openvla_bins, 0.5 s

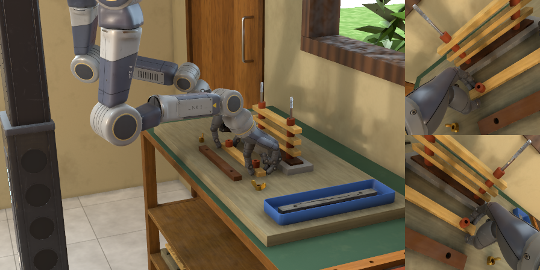R 154 92 1661, -2 92 38, 94 -12 33, 32, tips 15 24 124, 24 70 125, 7 71 125, -10 41 66, -22 39 60. L 71 24 1865, 2 97 25, -94 11 -33, 31, tips 15 -24 124, 24 -70 125, 7 -70 125, -10 -40 66, -22 -39 60. Base. Camera 675, -2 -95 -32

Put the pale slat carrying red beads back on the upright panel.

128 129 128 128 128 128 58 128 131 128 128 123 128 128 123 128 128 128 128 128 128 128 128 129 128 128 128 128 56 128 124 128 128 134 128 128 133 128 128 128 128 128 128 128 128 128 128
